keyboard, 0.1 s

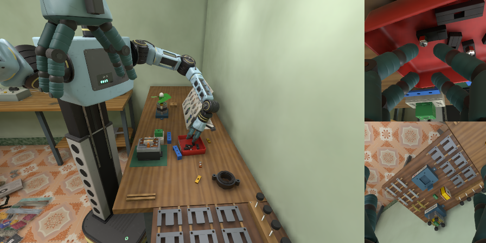R -150 75 289, 0 100 0, 58 0 81, 112, tips 19 -66 131, 19 66 131, -19 66 132, -19 -66 131. L 66 537 800, -40 91 7, -18 0 -98, 14, tips 19 16 131, 19 -15 131, -19 -15 131, -19 15 131. Base. Camera 582, 1 48 88, 100 -3 0

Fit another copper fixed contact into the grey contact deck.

L> r5 s4 q1
